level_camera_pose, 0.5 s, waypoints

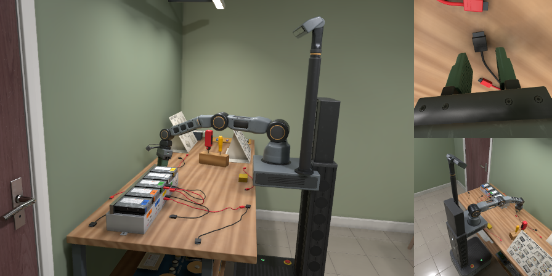R -249 547 1807, -14 98 -10, -56 0 83, 37. Base. Camera 598, 1 20 98, 100 -3 0
R438637702486598490444500583037 B500500500

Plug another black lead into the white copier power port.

R438646701486598490447500585031
